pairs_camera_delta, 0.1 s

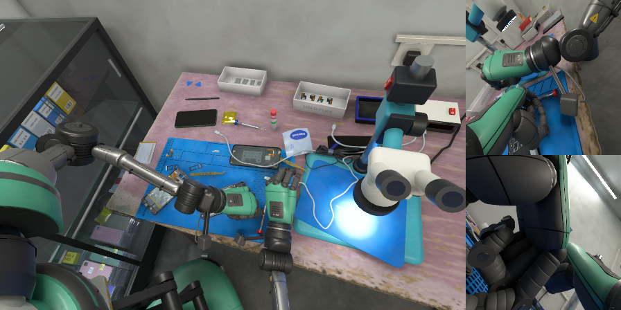R 139 52 675, 43 -56 71, -29 -83 -47, 0, tips 13 40 123, 21 48 125, 4 50 125, -12 51 122, -28 53 109. L 44 176 710, 20 48 85, -97 22 11, 0, tips 18 -40 106, 19 -53 108, 7 -43 67, -9 -41 59, -21 -40 54. Camera 694, -15 -52 -84

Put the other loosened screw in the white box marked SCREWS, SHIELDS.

R: position x=+0 y=+0 z=+0 grip=+1 thumb thumb_x=+2 thumb_y=+3 thumb_z=+0 index index_x=+1 index_y=+3 index_z=+0 middle middle_x=+0 middle_y=+0 middle_z=+0 ring ring_x=+0 ring_y=+0 ring_z=+0 little little_x=+0 little_y=+1 little_z=+0 | L: position x=-1 y=+1 z=+2 rotation rx=+0.0 ry=-0.1 rz=+0.1 thumb thumb_x=+1 thumb_y=-4 thumb_z=-2 index index_x=+1 index_y=+4 index_z=-2 middle middle_x=+0 middle_y=+0 middle_z=-2 ring ring_x=-1 ring_y=+0 ring_z=-1 little little_x=+0 little_y=-1 little_z=-1
